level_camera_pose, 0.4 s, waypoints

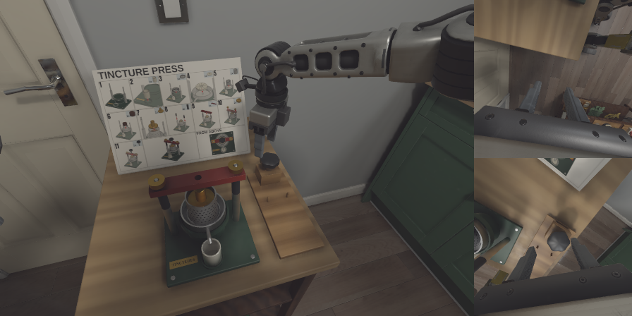R 73 374 456, 0 100 0, 50 0 87, 66. L -360 299 162, 0 100 0, 26 0 -97, 44. Base. Camera 1317, 0 68 73, 100 0 0
R518594364500600500550500587066 L410575290500600500526500403044 B500500500

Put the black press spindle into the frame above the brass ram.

R522600365500600500525500597066 L410575290500600499526500403044
